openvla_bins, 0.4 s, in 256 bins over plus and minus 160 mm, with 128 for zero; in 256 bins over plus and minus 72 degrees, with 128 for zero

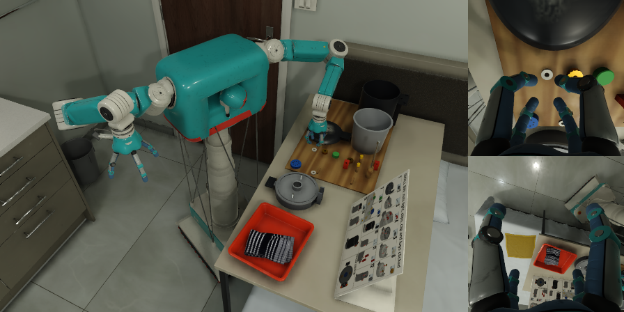R -299 25 1123, 3 72 70, 81 -43 40, 126, tips 0 -73 123, 72 0 123, 0 72 123, -72 0 123. L 376 -71 1736, 2 72 69, 95 -24 21, 36, tips 0 25 123, 25 0 123, 0 -25 123, -25 0 123. Base. Camera 1239, -3 -72 -70

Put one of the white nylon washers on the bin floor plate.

128 128 128 128 128 128 255 128 128 128 128 128 128 128 128 128 128 128 128 131 143 143 128 128 128 74 128 128 128 128 128 128 128 128 128 128 128 128 128 128 128
